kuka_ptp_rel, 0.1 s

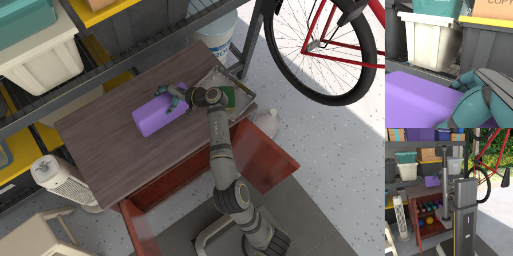R joints 157 -44 119 70 -78 -68 138, 661 34 864, 20 64 -74, 96 3 28, 56, tips 12 -2 105, 17 68 106, 3 64 106. Torso joints 408. Camera 201 224 1863, 30 -21 -93, -57 -82 0

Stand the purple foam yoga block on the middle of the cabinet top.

PTP_REL {A1 1.62, A2 -3.12, A3 -0.83, A4 -4.37, A5 2.03, A6 0.31, A7 1.88}
GRIP(41.1)
